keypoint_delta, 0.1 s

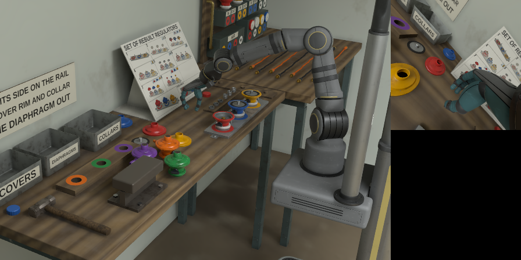R 16 764 1816, 0 100 0, -89 0 45, 26, tips 13 20 105, 20 58 106, 5 59 105. Base. Camera 850, 2 42 91, 100 -4 0

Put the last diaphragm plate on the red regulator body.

R448508463495501506501500497t500500500i500500500m500499500 B500500500
